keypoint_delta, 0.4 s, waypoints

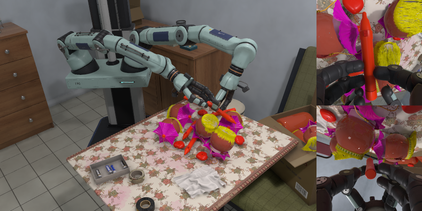R 160 678 1171, 70 46 -55, 52 20 83, 32, tips 0 -28 177, 15 27 178, -15 27 178. L 199 706 1143, -44 89 -14, -46 -36 -81, 14, tips 0 18 158, 15 -18 159, -15 -18 160. Camera 1562, -4 50 86, 100 8 0

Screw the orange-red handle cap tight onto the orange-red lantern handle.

R501498500524474508476528493t500500500m500500500 L498499500510507512498498490t500490494i500511494m500509495
